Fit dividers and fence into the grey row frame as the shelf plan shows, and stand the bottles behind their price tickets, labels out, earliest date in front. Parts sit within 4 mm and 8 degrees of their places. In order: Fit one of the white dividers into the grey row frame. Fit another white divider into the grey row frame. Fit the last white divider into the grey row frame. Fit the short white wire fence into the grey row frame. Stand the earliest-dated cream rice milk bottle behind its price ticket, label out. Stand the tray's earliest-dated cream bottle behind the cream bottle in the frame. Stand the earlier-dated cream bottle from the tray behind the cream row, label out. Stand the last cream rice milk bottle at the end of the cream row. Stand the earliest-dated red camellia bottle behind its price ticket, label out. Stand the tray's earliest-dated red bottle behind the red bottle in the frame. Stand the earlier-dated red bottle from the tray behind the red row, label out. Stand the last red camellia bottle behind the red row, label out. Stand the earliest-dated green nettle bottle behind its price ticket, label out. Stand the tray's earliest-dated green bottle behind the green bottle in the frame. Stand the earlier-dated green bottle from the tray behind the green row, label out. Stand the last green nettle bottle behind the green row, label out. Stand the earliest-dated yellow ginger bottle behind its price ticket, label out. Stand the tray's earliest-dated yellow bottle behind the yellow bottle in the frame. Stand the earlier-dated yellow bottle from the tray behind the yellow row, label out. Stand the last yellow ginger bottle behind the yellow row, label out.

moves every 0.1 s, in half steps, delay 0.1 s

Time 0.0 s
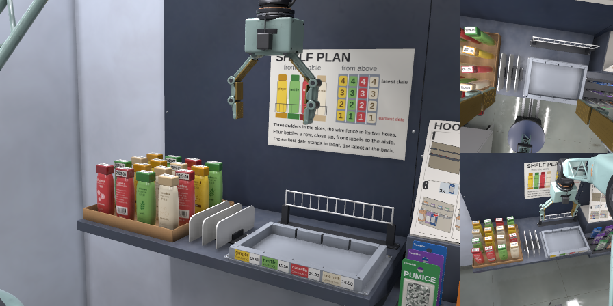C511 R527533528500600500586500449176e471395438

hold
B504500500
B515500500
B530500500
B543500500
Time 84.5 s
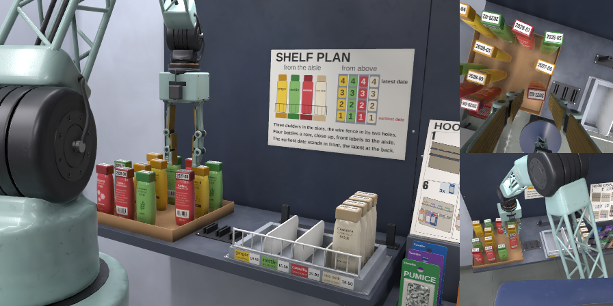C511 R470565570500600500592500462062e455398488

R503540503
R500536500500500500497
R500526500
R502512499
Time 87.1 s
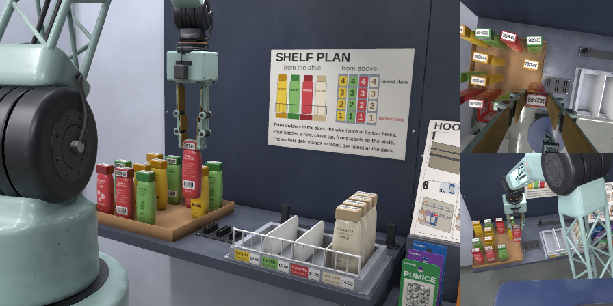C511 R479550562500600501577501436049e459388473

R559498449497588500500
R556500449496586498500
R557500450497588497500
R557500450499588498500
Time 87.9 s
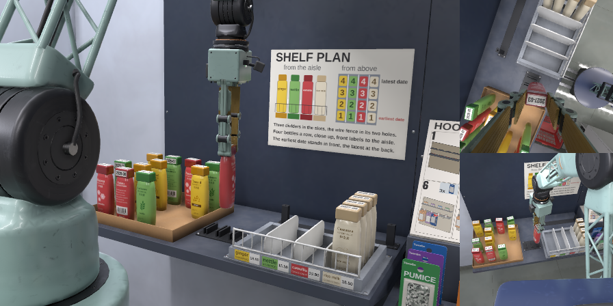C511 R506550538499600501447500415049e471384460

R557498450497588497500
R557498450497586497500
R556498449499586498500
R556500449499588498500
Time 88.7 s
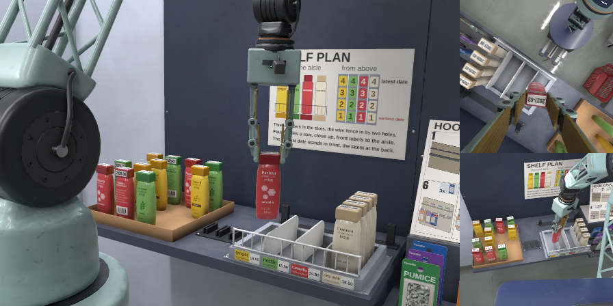C511 R529550517499600501403499524049e483381449

R578500431499546498500
R578500431497524497500
R570498440
R550498456
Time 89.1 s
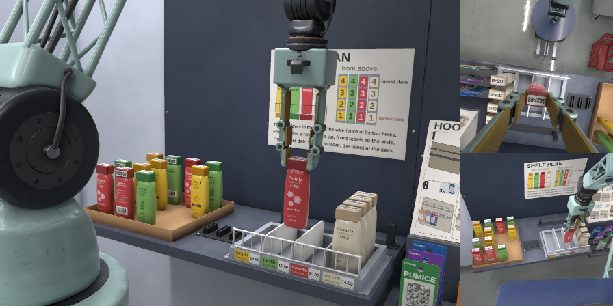C511 R545551503499600501415498552049e491381442

R530498473
R512498490
R504498499
hold
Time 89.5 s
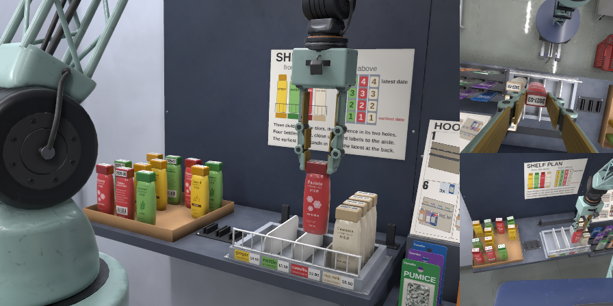C511 R551550497500600500414500552049e492381440

hold
R497518503
R495540504
R498566504
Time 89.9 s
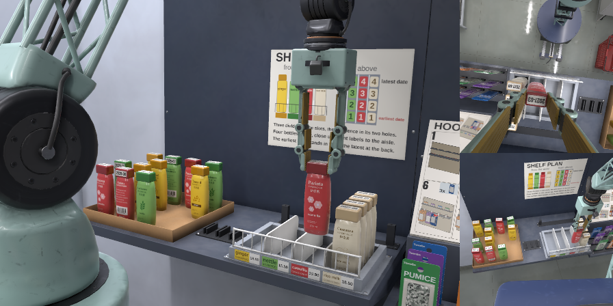C511 R551555498500600500414500552049e494383443

R498578501
R500576500
R500558500
R499536498
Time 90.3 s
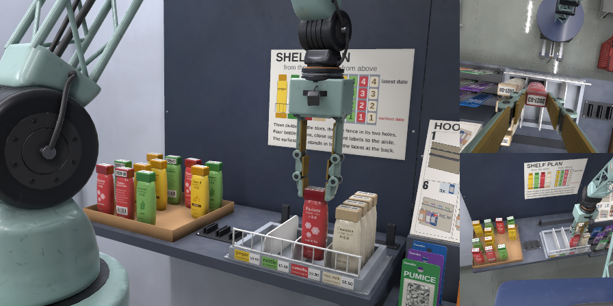C511 R551569498500600499414500551049e502390451

R499522498500500500510
R499510498500500500506
hold
hold
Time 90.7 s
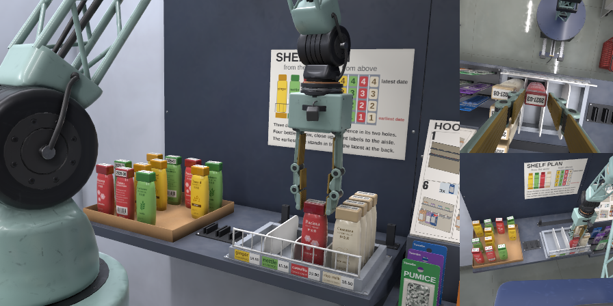C511 R551574498500600500414500551055e504391452

hold
hold
hold
hold
R500482500
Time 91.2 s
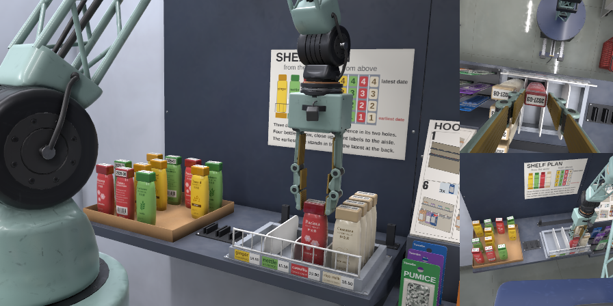C511 R551573498500600500414500551055e504391452

R497466503
R476458515500496500500
R452464529500490500500
R428476544500474500500
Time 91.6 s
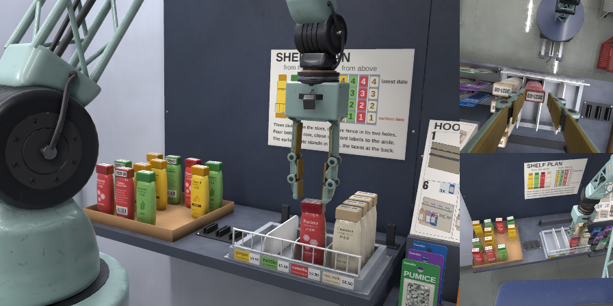C511 R543565502501600500411501546055e497387450

R412490554501458502507
R406500559501442502500
R403500559500432503500
R402500557500428503500
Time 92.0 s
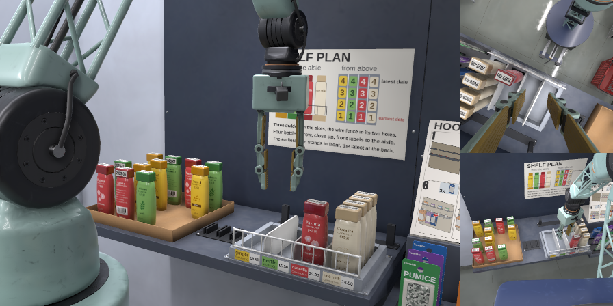C511 R526564513502600499400502510062e485385456

R403502559501426504500
R405500558501424504500
R405502558501424504500
R403502559501426504500
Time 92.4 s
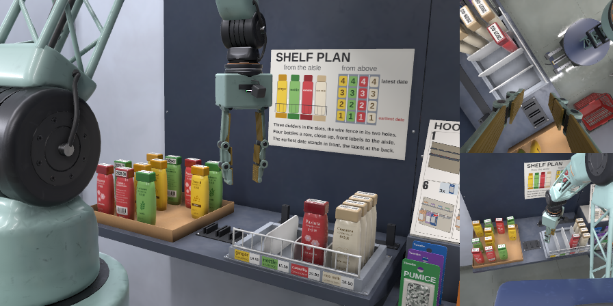C511 R502564527502600499414501449062e473385463

R403502559502426506500
R403502559502426506500
R405500558501426504500
R403500559501424504500
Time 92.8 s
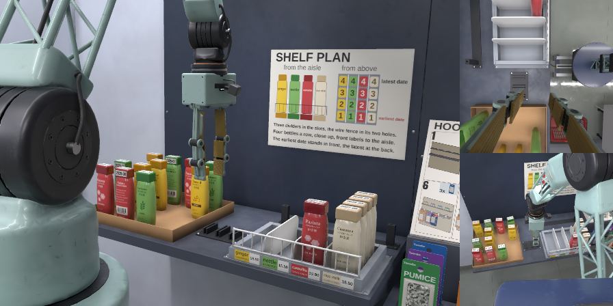C511 R481564540502600499455500411062e462387470

R403502559502424506500
R403502559502426506500
R403502559501426504500
R403502559503426503500
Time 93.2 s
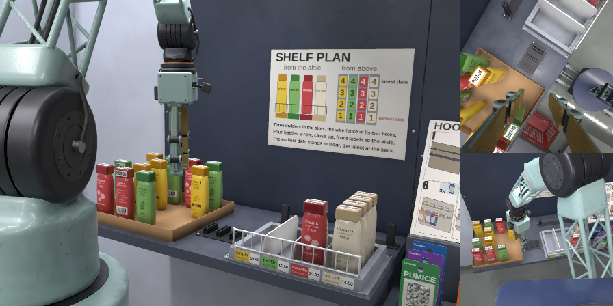C511 R463564551502600499503499400062e451390477

R405502560503426503500
R405502558501426504500
R405502560501426504500
R405502560501432504500
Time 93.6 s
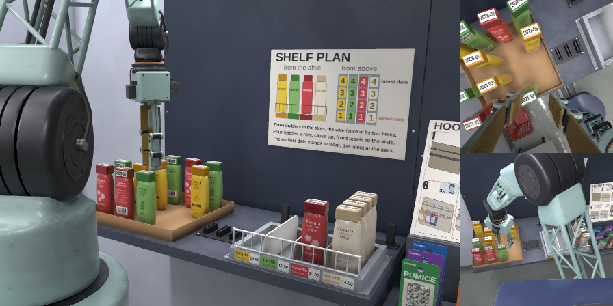C511 R442565564502600499556498417062e440394484

R403502559502442506500
R403502559504458505500
R406502559503474503500
R411502555
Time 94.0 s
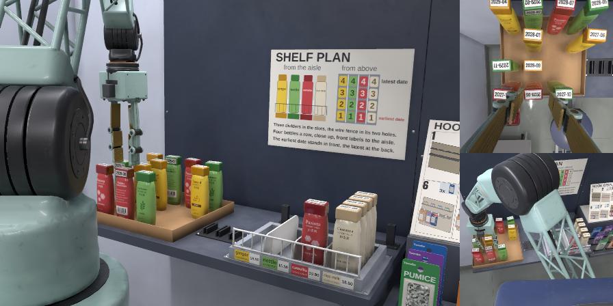C511 R421565576502600499580498440062e428400491

R421502549503498503500
R442500537
R465502524
R485502513
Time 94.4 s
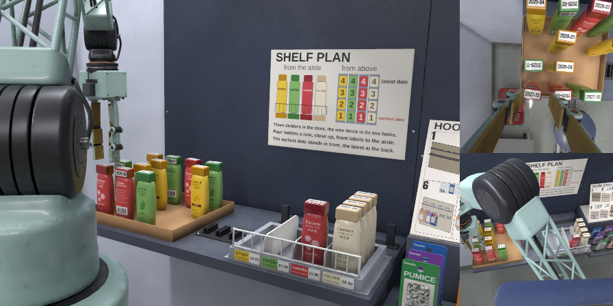C511 R408565585502600499581498441062e421405496

hold
hold
R502500499
hold
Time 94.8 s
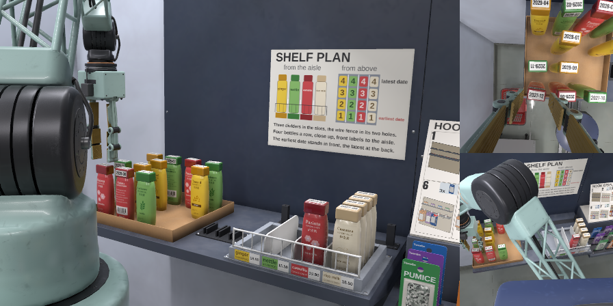C511 R408565585500600500581500441062e421405496

hold
R500514500
R501530502
R501540502
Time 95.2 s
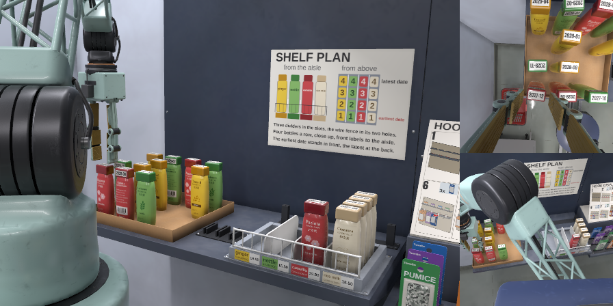C511 R408568585500600500581500441062e421406497

R500538500500500500497
R500524500
R498510501
hold
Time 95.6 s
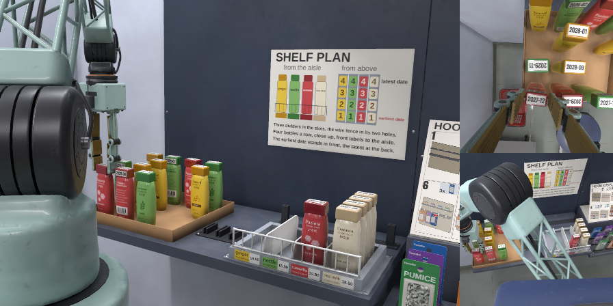C511 R408574585500600500581500441059e421409500

R500500500501500502486
hold
R500500500500500500500
R498500501500500500493
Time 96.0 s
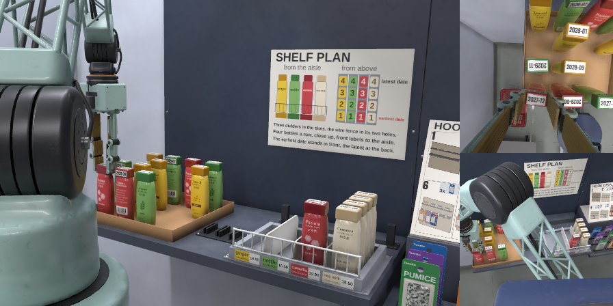C511 R408574585500600500581500441049e421408500

R500500500
R500500500500500500500
hold
hold
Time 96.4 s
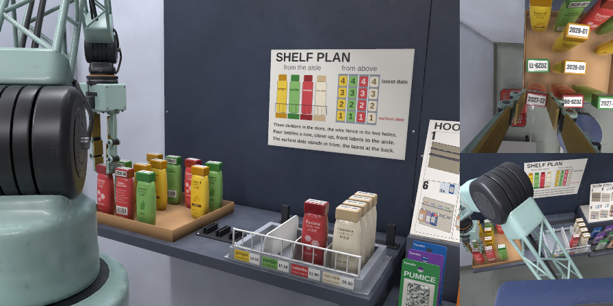C511 R408574585500600500581500441049e421408500

R502484499
R502466499
R500434500
R498408501
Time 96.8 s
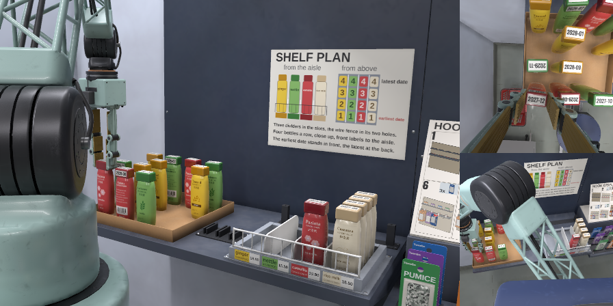C511 R408564585500600500581500441049e422405496

R500392500
R500390500
R500390500
R502392499
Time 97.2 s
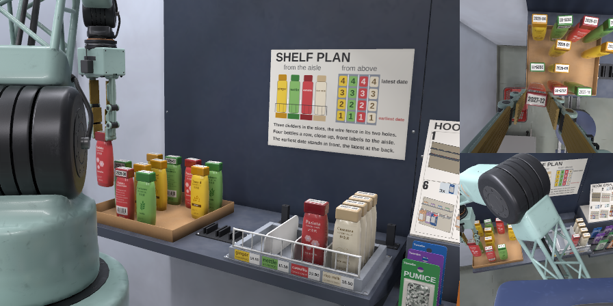C511 R408540585500600500581500441049e423396485

R512396495
R525408490
R552436475
R578464462
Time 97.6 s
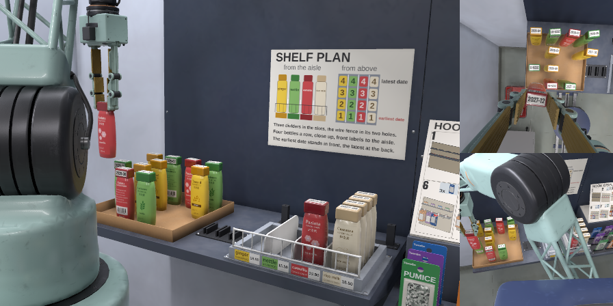C511 R416523581500600501581500441049e427389476

R594486454498498501500
R597494451
R598500453497498497500
R600500451
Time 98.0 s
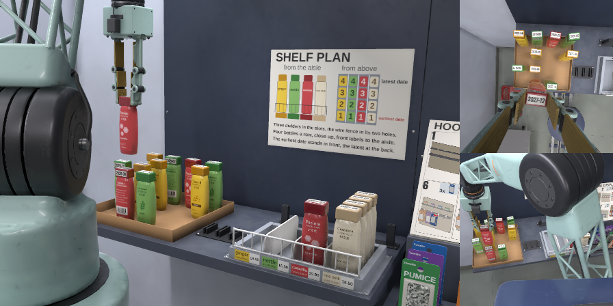C511 R437522570498600501581502442049e437383466

R600500451499498496500
R599502450497496497500
R599506450
R598510453497498497500
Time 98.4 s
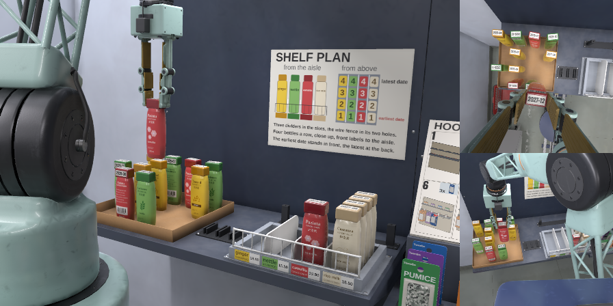C511 R459523559498600501583502444049e446379458

R598516453
R597520451499498496500
R597524454499498496500
R596526452497498497500
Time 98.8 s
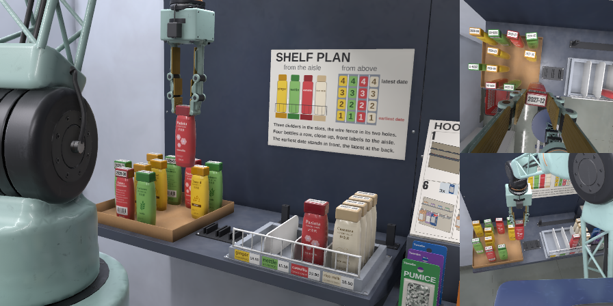C511 R480528549498600501583502445049e455377454

R596528452497498497500
R596528452497498497500
R597526454498498494500
R597528454498498494500
